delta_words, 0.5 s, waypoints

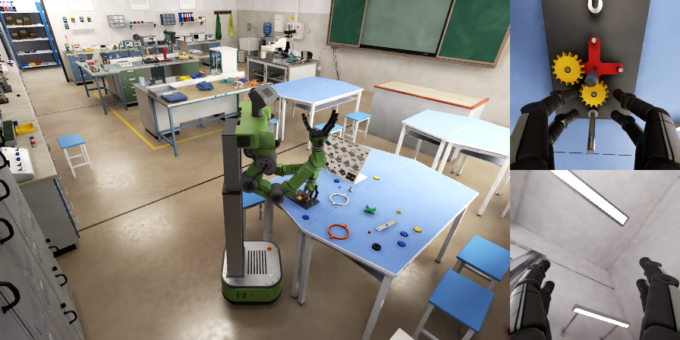R 308 470 1282, -8 -99 -9, -99 9 -8, 126, tips 18 -74 147, 18 74 147, -18 74 147, -18 -74 147. L 384 1194 1598, -2 100 0, 77 2 63, 52, tips 18 34 147, 18 -34 147, -18 -33 147, -18 33 146. Base. Camera 1233, 0 51 86, 100 0 0

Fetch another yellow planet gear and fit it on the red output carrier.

R right 0t500500500i500500500m500500500r500500500 L right 4 up 89 away 8 ccw 1 close 1t500500500i500500500m500500500r500499500 B500500500
